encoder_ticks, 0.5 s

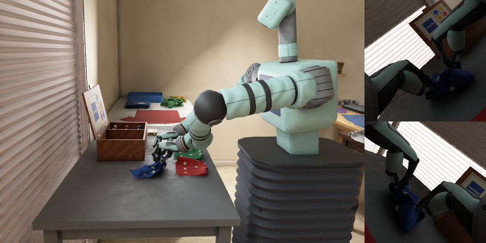R joints 33 48 -48 117 16 -58 84, 508 -119 62, 35 25 -90, 90 19 40, 0, tips 12 31 105, 17 41 105, 3 42 104. L joints 88 28 -105 104 25 -80 147, 509 -45 62, 35 -25 -90, -90 18 -40, 0, tips 13 -30 105, 18 -41 105, 3 -44 104. Torso joints 216. Base. Camera 520 1014 478, -9 -97 -24, -100 8 3
2424,2594,1500,3381,2226,1387,3008,0,12,31,105,17,41,105,3,42,104,3045,2371,848,3230,2335,1142,3720,0,13,-30,105,18,-41,105,3,-44,104,216,0,0,2048

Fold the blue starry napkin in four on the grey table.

2353,2572,1488,3375,2089,1433,3033,0,15,53,96,16,26,98,4,39,103,2957,2348,856,3222,2260,1075,3733,0,15,-50,96,16,-26,98,3,-42,103,216,0,0,2048
